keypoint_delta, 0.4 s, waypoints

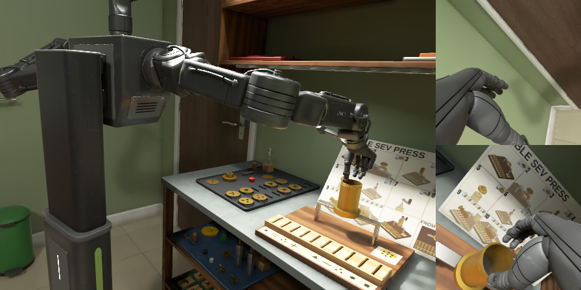R 401 264 785, -1 100 -1, 80 1 60, 47, tips 13 9 105, 21 68 105, 4 69 106, -9 36 47, -18 36 43. L -617 63 1449, 8 94 33, -21 34 -92, 81, tips 13 10 103, 18 -89 104, 3 -90 105, -11 -90 102, -24 -88 86. Base. Camera 1304, 1 24 97, 100 -6 0

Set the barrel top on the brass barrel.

R500482499489499493508499508t500494500i499506500m501506499r500498505l501498504 B500500500
